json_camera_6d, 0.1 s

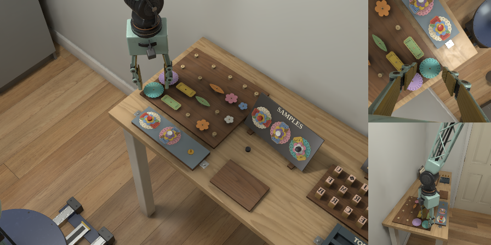R -104 -138 1475, 2 59 81, -100 5 -1, 76. Base. Camera 1185, -1 -58 -81
{"arm": {"position": [-0.104, -0.138, 1.475], "rotation": [0.042, 0.807, -0.589, -0.999, 0.046, -0.008], "gripper": 0.076}, "base": [0.000, 0.000, 0.000]}

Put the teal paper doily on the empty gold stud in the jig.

{"arm": {"position": [-0.105, -0.139, 1.476], "rotation": [0.048, 0.812, -0.582, -0.999, 0.046, -0.018], "gripper": 0.076}, "base": [0.000, 0.000, 0.000]}
